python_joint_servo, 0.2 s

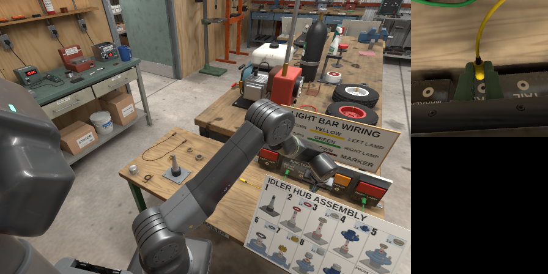R joints 48 63 61 17 37 -39, 509 -532 53, 35 -13 -93, 35 94 0, 11. Torso joints 480. Base. Camera -212 -215 852, 77 19 -61, 21 -98 -4
arm.servo_j([0.835, 1.097, 1.070, 0.292, 0.646, -0.679])
arm.gripper.move(0.011)
torso.move(0.480)
base.move(0.000, 0.000, 0.000)

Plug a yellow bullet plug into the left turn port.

arm.servo_j([0.835, 1.096, 1.070, 0.291, 0.649, -0.677])
arm.gripper.move(0.000)
